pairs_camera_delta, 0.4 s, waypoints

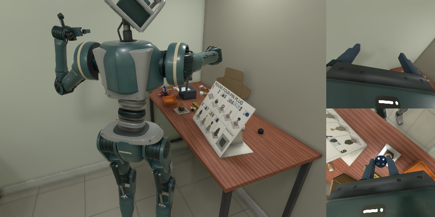R 139 -119 1352, 0 99 11, -93 -4 37, 33. L -511 -468 1198, 8 -39 92, 100 -1 -9, 110. Base. Camera 674, -3 -89 -46

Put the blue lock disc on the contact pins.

R: position x=-9 y=+58 z=+37 rotation rx=-0.2 ry=-13.9 rz=-0.4 grip=-8 | L: position x=+0 y=+0 z=+0 | base forward=+0 left=+0 turn_left=+0.0
